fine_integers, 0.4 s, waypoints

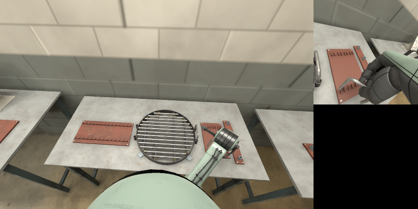R 415 -368 164, -1 4 -100, 54 -84 -3, 5, tips 19 44 148, 31 68 150, 9 67 150, -13 52 67. Head -3 49. Camera 108 -5 873, 66 -4 -75, -6 -100 0
41481,-36808,16392,-29815,-8678,-66,481,1945,4371,14835,3081,6779,14986,895,6745,14981,-1345,5202,6736,-565,8492

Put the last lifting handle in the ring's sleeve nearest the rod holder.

42350,-27901,16399,-27088,-15199,-17,0,2121,5918,14296,2916,6096,14721,805,5964,14631,-1344,5211,6739,-563,8494
